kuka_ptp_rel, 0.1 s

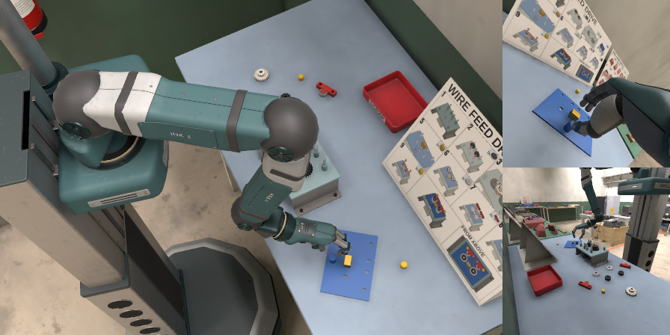R joints 24 84 120 -79 -1, 439 -152 918, 29 -14 -95, 87 -37 32, 32, tips 15 23 124, 24 71 125, 7 70 125. Torso joints 937. Base. Camera 315 -617 2138, -1 51 -86, 98 -18 -12

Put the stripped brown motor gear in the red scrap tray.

PTP_REL {A1 -1.56, A2 -3.95, A3 3.64, A4 2.33, A5 -0.03}
GRIP(32.6)
